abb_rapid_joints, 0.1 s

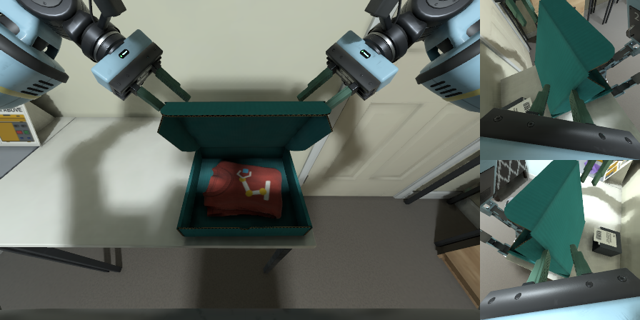R joints 123 43 -64 87 127 -88 -77, 538 -147 250, -17 71 -68, 82 49 31, 39. L joints 125 43 -66 88 127 -85 -76, 535 129 251, -15 -71 -69, -81 49 -32, 39. Torso joints 275. Base. Head 0 49. Camera 230 0 423, 66 0 -75, 0 -100 0
T_ROB_R: MoveAbsJ [123.0,43.4,-63.5,86.7,126.5,-87.9,-77.5], vmax, fine, tool0;
T_ROB_R: g_MoveTo 38.9;
T_ROB_L: MoveAbsJ [125.1,42.5,-66.4,88.4,126.6,-84.9,-76.3], vmax, fine, tool0;
T_ROB_L: g_MoveTo 38.7;
Set_torso [275.0];
Set_base [0.0,0.0,0.0];
Set_head [0.0,48.7];

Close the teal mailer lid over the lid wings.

T_ROB_R: MoveAbsJ [119.1,47.7,-61.4,95.6,125.2,-82.1,-79.8], vmax, fine, tool0;
T_ROB_R: g_MoveTo 38.0;
T_ROB_L: MoveAbsJ [121.4,46.9,-64.5,97.5,124.5,-78.7,-78.4], vmax, fine, tool0;
T_ROB_L: g_MoveTo 37.8;
Set_base [0.0,0.2,0.0];
